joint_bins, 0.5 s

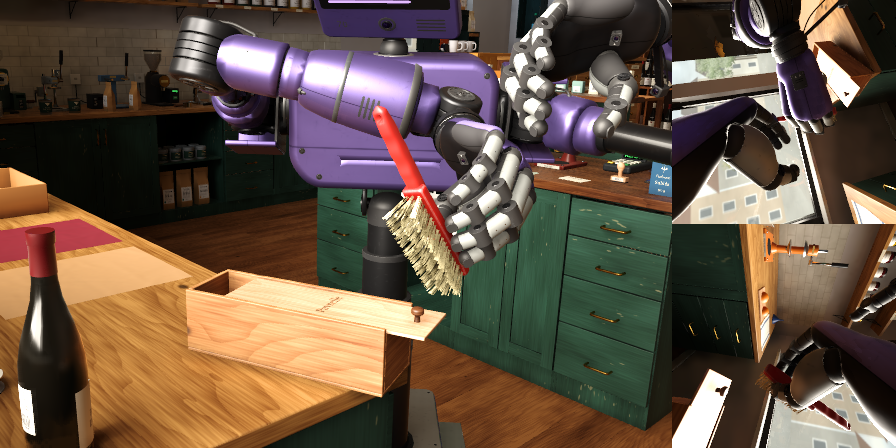R joints 111 4 -103 97 -147 83 -142, 867 79 240, 70 -50 -51, 64 76 14, 30, tips 27 54 218, 36 110 219, 7 109 220, -22 108 213, -49 109 191. L joints 82 45 -42 103 89 -62 -67, 868 226 422, 83 -19 -53, 18 98 -6, 55, tips 26 -42 217, 37 -123 219, 7 -123 219, -22 -124 213, -48 -127 191. Torso joints 417. Camera 1813 -31 515, -97 -6 -25, -6 100 2

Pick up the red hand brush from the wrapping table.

127 109 130 106 125 96 83 23 128 128 128 128 128 128 128 128 128 128 128 128 128 128 128 128 121 135 114 158 115 60 83 128 128 128 128 128 128 128 128 128 128 128 128 128 128 128 127
